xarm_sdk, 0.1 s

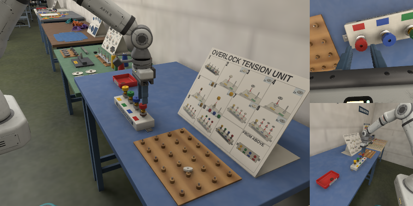R 536 -295 113, -1 1 -100, 30 95 1, 37. Camera 79 -982 497, 54 72 -44, 80 -60 -1
arm.set_servo_cartesian([536.2, -295.3, 113.0, 179.7, -0.4, 162.5])
arm.set_gripper_position(289)

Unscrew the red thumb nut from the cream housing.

arm.set_servo_cartesian([535.8, -294.6, 110.9, 179.8, -0.2, 162.5])
